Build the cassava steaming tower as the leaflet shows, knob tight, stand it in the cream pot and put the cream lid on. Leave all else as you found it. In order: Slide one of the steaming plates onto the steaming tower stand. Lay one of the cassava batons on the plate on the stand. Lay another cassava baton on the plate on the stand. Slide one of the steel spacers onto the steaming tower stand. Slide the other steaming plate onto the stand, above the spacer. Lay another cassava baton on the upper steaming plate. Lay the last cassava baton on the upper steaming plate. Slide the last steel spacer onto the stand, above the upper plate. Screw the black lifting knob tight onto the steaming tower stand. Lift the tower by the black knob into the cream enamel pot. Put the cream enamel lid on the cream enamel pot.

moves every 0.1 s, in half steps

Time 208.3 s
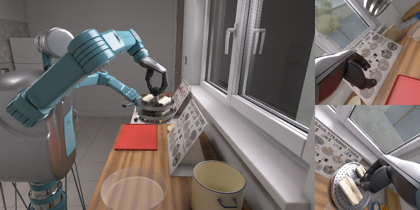C517 R501540442500600493599499485018t513526624i517559625m504559625e457501380 L493603519537590477423543546040t515480625i521426625m505425626e400548581

R563480442500484500500e500522452
R566488441498484499500e502526455
R566492441499484497500
R566494441501484498500i503477490
R566494441500484500500
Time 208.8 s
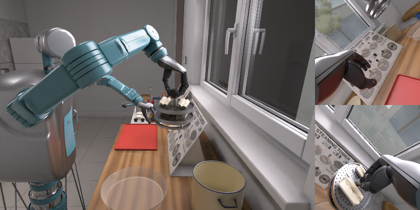C517 R517539428501600493600499498018t513526624i517559625m504559625e458509369 L493603519537590477423543546040t515480625i521426625m505425626e400548581

R568494442500484500500
R566494441501484498500
R566498441501484498500t503530489i502479490m500488494
R565506443500484500500
R561520445498484499500
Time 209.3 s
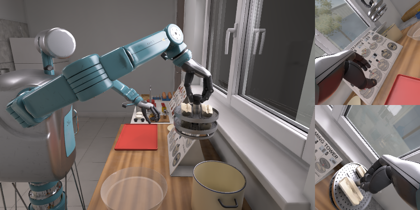C517 R537541410502600493599499514017t512526624i516558625m503558625e459515365 L493603519537590478423543546040t515480625i521426625m505425626e400548581

R556534449499486497500i504477490m502490495e507524492
R550548457501488498500e507526492
R542558462500490500500i502478491
R535566467500490500500i501480491m501489494
R530572471500492500500i498483493m500488494
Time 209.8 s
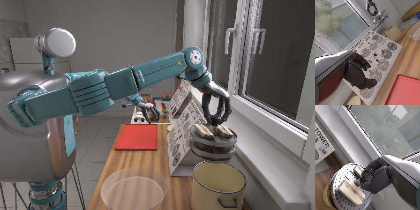C517 R549557400503600494597499525015t510527623i526555624m505560625e462524363 L493603519537590478423543546040t515480625i521426625m505425626e400548581

R528568475500494500500t505529490i495491496m500486493
R524560479499494497500t507529490i496489495
R516542484499496497500i498484493m501487493
R510526490500498500500
R505510496500498500500
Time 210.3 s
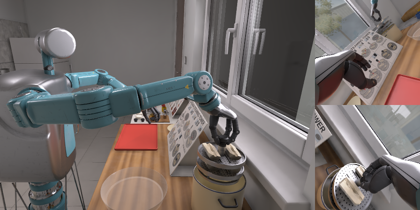C517 R554570395503600494596498528016t513528624i522558625m503559625e464532362 L493603519537590478423543546040t515480625i521426625m505425626e400548581

R502502501
Rt505528490i498482492m502487494
hold
R498492499
Ri500480492
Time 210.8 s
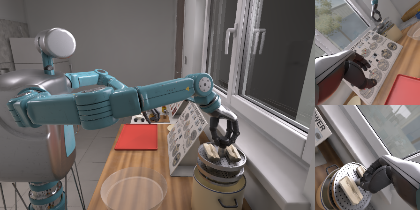C517 R555572395504600494596498529016t514527624i519558625m503559625e464533362 L493603519537590478423543546040t515480625i521426625m505425626e400548581

hold
hold
hold
hold
R497492501 L497498501
R495492502
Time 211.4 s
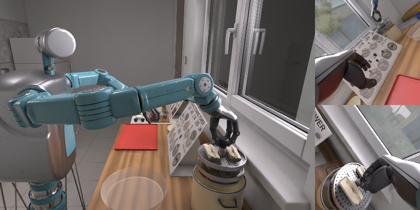C517 R554572395504600494596498529016t514527624i520558625m503559625e464533362 L493603519537590478423543546040t515480625i521426625m505425626e400548581

hold
R497492501
hold
hold
hold
hold
